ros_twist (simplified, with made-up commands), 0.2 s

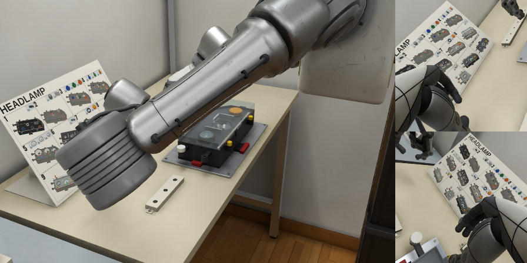R 504 -102 161, 0 1 -100, 89 47 0, 40, tips 14 22 134, 25 79 136, 7 79 135, -11 44 72. L 534 181 143, 0 0 -100, -88 48 0, 13, tips 16 -30 122, 18 -72 123, 7 -47 80, -11 -44 71. Base. Camera -32 906 694, 38 -80 -47, -90 -43 -1

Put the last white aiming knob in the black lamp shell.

right_twist: {linear: {x: 0.109, y: -0.206, z: -0.047}, angular: {x: -0.03, y: -0.01, z: -0.21}}
right_gripper: {position: 0.040}
right_thumb: {thumb_x: 0.000, thumb_y: 0.000, thumb_z: 0.000}
right_index: {index_x: 0.000, index_y: 0.000, index_z: 0.000}
right_middle: {middle_x: 0.000, middle_y: 0.000, middle_z: 0.000}
right_ring: {ring_x: 0.000, ring_y: 0.000, ring_z: 0.000}
left_twist: {linear: {x: 0.001, y: -0.002, z: 0.000}, angular: {x: 0.00, y: 0.00, z: 0.00}}
left_gripper: {position: 0.013}
left_thumb: {thumb_x: 0.000, thumb_y: 0.000, thumb_z: 0.000}
left_index: {index_x: 0.000, index_y: 0.000, index_z: 0.000}
left_middle: {middle_x: 0.000, middle_y: 0.000, middle_z: 0.000}
left_ring: {ring_x: 0.000, ring_y: 0.000, ring_z: 0.000}
cmd_vel: {linear: {x: 0.000, y: 0.000}, angular: {z: 0.00}}
